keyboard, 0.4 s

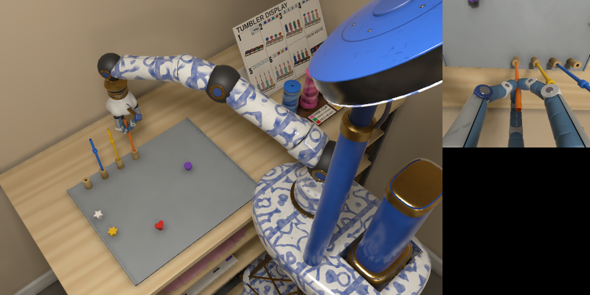R -319 1059 919, -1 100 0, -98 -1 -21, 1, tips 0 -6 146, 9 5 146, -9 4 146. Base. Camera 2084, -1 79 62, 100 2 0

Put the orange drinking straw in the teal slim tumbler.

> d3 r47 w2 z2 middle 0 1 1
